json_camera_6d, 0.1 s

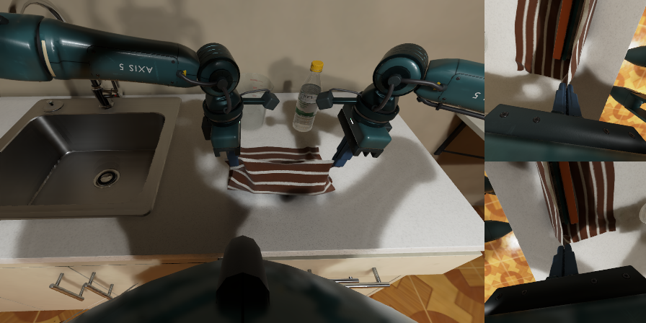R 212 -4 502, -11 63 77, 0 -77 64, 2. L -18 -5 506, 10 64 76, -1 77 -64, 2. Base. Head 0 48. Camera 1402, 0 -67 -74
{"right": {"position": [0.212, -0.004, 0.502], "rotation": [-0.994, -0.073, -0.081, 0.004, -0.771, 0.636], "gripper": 0.002}, "left": {"position": [-0.018, -0.005, 0.506], "rotation": [0.995, -0.060, -0.081, -0.006, 0.767, -0.642], "gripper": 0.002}, "base": [0.000, 0.000, 0.000], "head": [0.002, 0.838]}

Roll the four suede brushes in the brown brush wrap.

{"right": {"position": [0.212, -0.004, 0.502], "rotation": [-0.994, -0.073, -0.081, 0.005, -0.771, 0.637], "gripper": 0.003}, "left": {"position": [-0.018, -0.005, 0.506], "rotation": [0.995, -0.060, -0.081, -0.006, 0.766, -0.643], "gripper": 0.003}, "base": [0.000, 0.000, 0.000], "head": [0.002, 0.836]}
